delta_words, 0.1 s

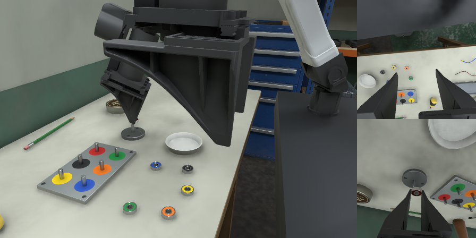R -101 251 553, -40 92 1, -3 0 -100, 21. L 52 97 220, -2 100 -1, -36 -2 -93, 75. Camera 302, 0 42 91, 100 -1 0

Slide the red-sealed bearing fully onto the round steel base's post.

R left 1 down 1 tipaway 0 close 10 L right 0 tipaway 0
